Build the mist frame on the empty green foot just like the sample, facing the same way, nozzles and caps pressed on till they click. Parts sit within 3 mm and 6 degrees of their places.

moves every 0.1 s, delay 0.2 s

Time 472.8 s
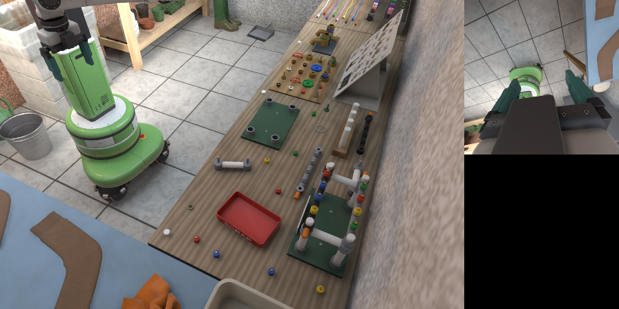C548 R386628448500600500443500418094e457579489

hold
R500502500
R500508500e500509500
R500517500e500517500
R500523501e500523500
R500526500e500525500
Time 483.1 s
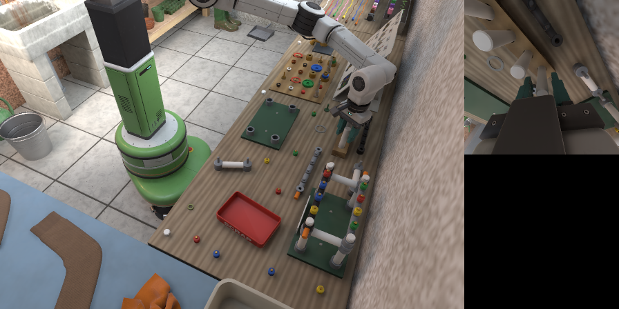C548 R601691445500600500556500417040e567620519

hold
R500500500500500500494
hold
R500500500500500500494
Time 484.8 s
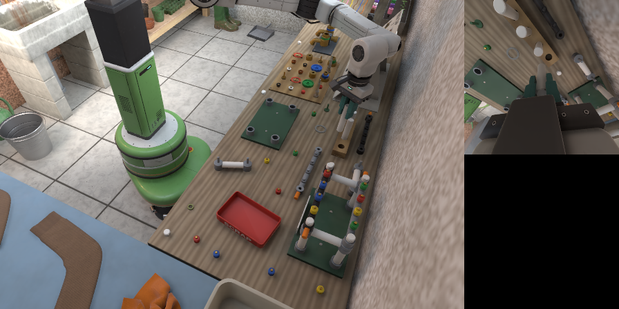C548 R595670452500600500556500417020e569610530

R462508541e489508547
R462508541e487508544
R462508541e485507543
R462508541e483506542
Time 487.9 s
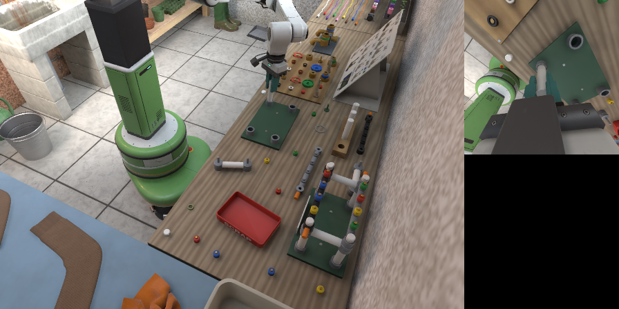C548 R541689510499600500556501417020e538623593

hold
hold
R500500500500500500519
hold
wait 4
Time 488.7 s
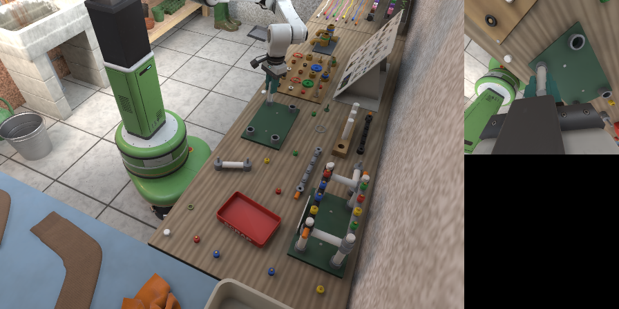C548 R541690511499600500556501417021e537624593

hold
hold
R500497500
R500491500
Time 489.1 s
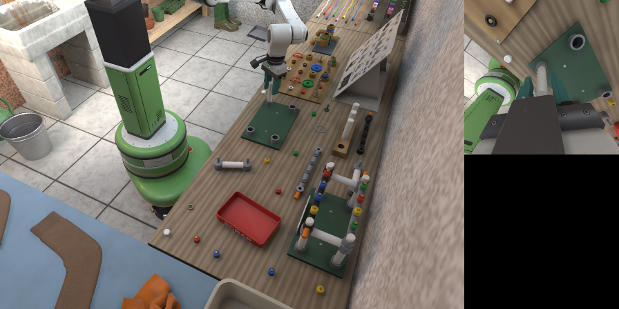C548 R541690511499600500556501417039e537624593

R500481500
R501470499e508482499
R506460497
R513455494
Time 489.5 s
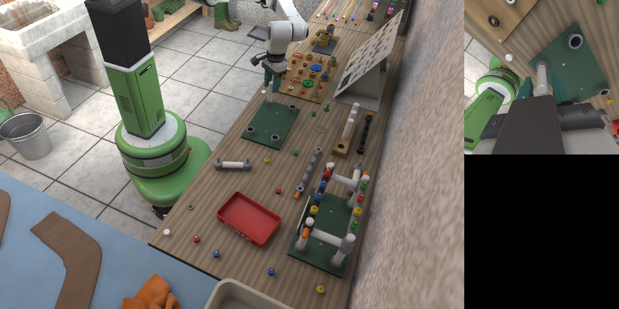C548 R541686510499600500556501417039e538623593

R524460490
R536470485
R544484482e520486481
R547496480e519493479
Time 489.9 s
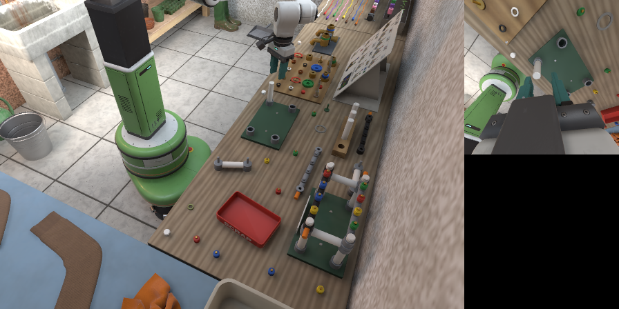C548 R547669508499600500556501417039e544613590

R548504480500500499500e518498477
R548508480e517501476
R548510480e517502473
R549511480e516503472
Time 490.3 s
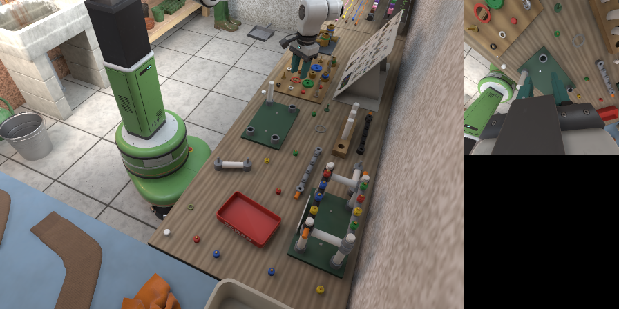C548 R566665500499600500556501417039e552609581

R549511480e515503472
R548511480e515504468
R548511480e514503467
R548511480e513502465
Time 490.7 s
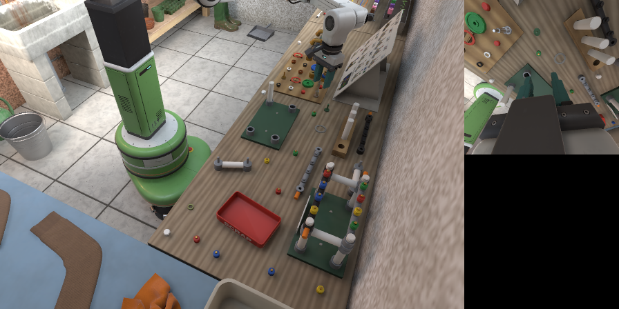C548 R587669492499600500556501417039e559610569

R546511481e512500464
R542510483
R533508486
R521505491
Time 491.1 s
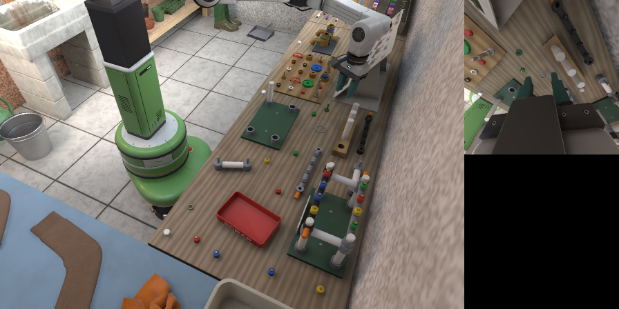C548 R607674483499600500556501417039e565611554

R512503496
hold
R502501499
hold
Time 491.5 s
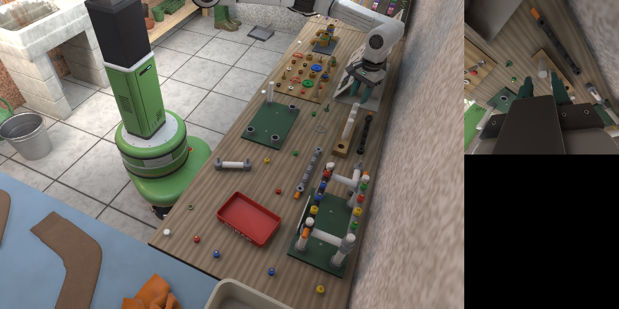C548 R617676479499600500556501417039e567611544

hold
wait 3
R499504500
R498509500
R498516500
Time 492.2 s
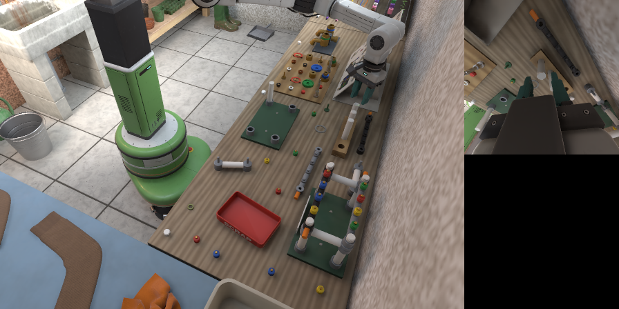C548 R618676479500600500556500417039e567612543

R499521500
R499524500
R500522500
R500517500e498506499
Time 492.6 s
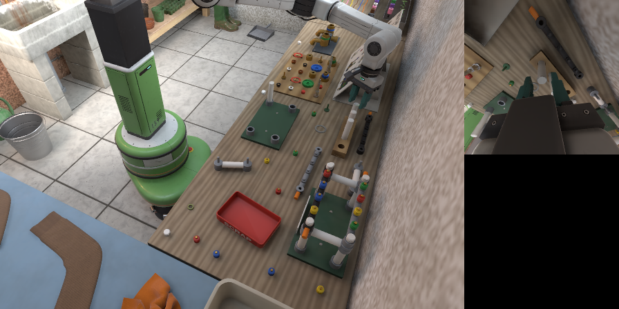C548 R617683479500600500556501417039e567615543

R499512500
R500506501
hold
R500500500
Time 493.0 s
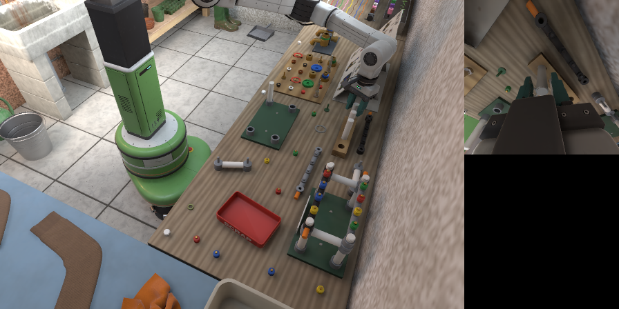C548 R617691479500600500556501417039e566619542

hold
hold
hold
R500499500500500500494
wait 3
R500500500500500500494
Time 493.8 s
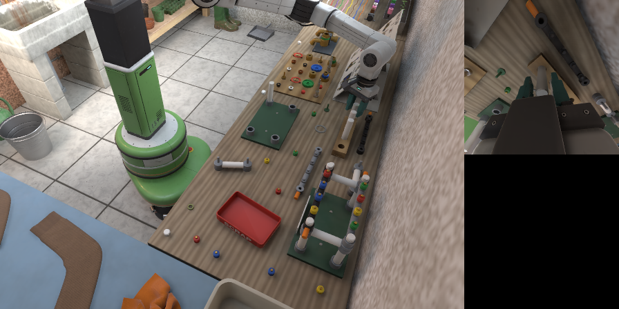C548 R617691479500600500556501417039e566619542

R500500500500500500494
R499500500500500500494
R499499500500500500494
R500499500500500500494
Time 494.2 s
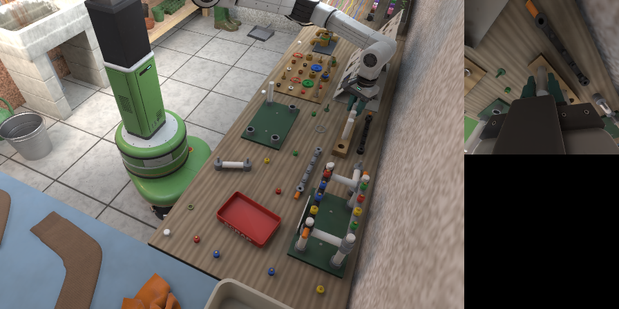C548 R618691479500600500556501417023e566619542

R500500500500500500494
R500500500
R500500500500500499494
R500496500
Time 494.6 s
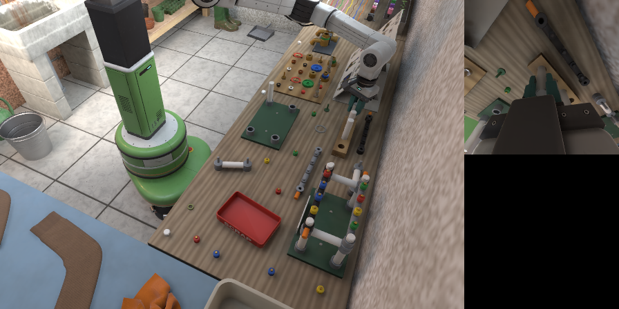C548 R617691479500600500556501417020e566619542

R500490500500500500500
R499479500
R499468500
R495459500500501500500e503478508
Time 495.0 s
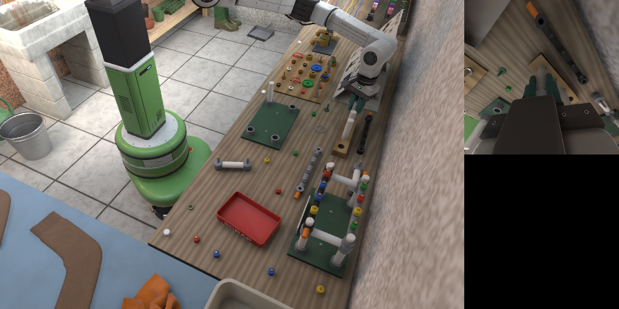C548 R617689479500600500556500417020e566618542

R488452499500502500500e503474510
R476455497500504501500e501476513
R463465495500506501500
R452480493500507500500
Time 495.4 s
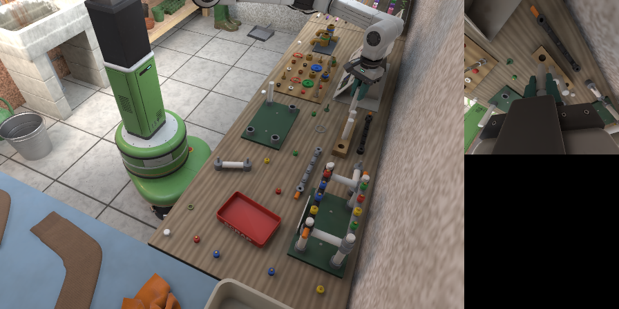C548 R614670478500600500555500416020e567610546

R447493493500508500500
R444504493500508501500e496505512
R444510492500508501500e497507507
R444511492500509501500e498509503
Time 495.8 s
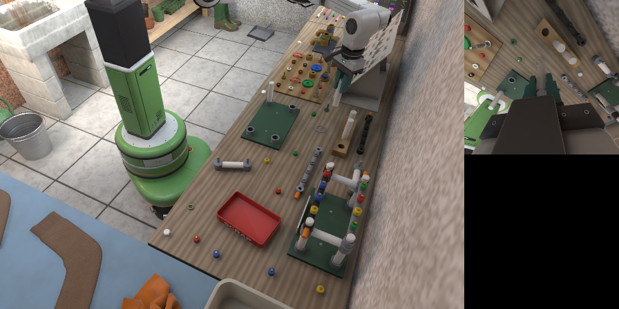C548 R594664476501600500545500411020e566606553

R445512493500509501500e498512500
R445511493500508501500e499511498
R444511492500508501500e501509492
R444512492500508501500e502510488
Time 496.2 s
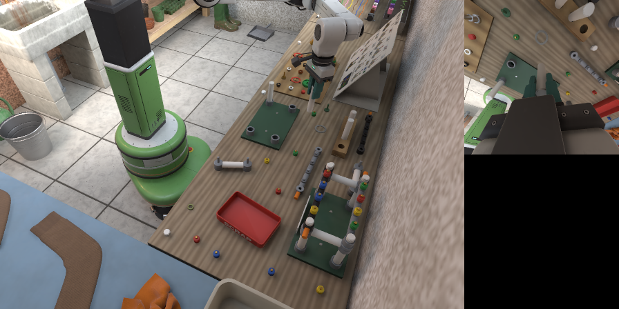C548 R567669472500600500532500405020e565611555

R445511493500509501500
R445511493500509500500
R445511493500508500500
R447510493500508501500e502512472
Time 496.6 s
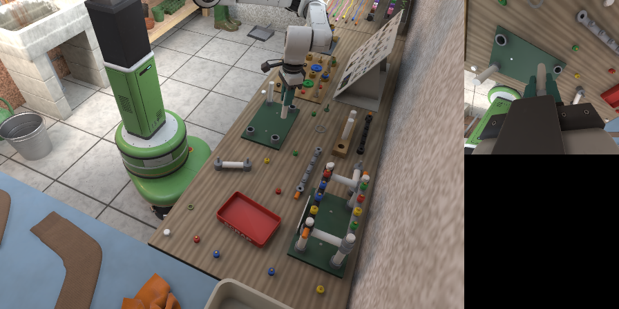C548 R547673469500600500522500402020e566614550

R451509493500508501500e502510470
R461508495500506500500
R475505496500504500500
R486502498
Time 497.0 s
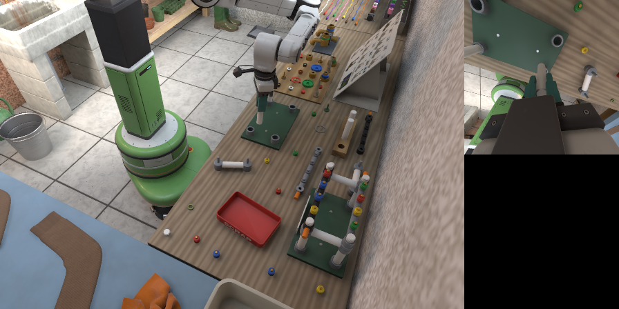C548 R525678466500600500510500401020e567619539

hold
R498500500
hold
hold
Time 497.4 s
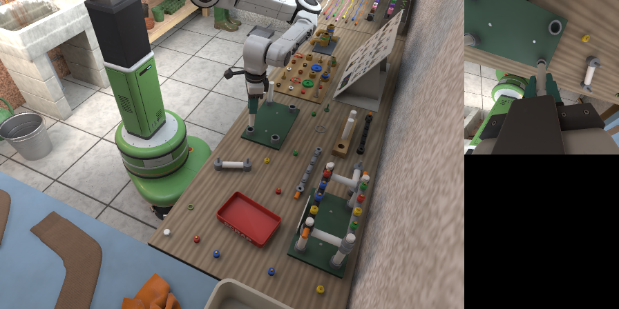C548 R520679465500600500508500400020e567621533

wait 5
R499505500
R499510500
R499512500
R499511500
R500513500
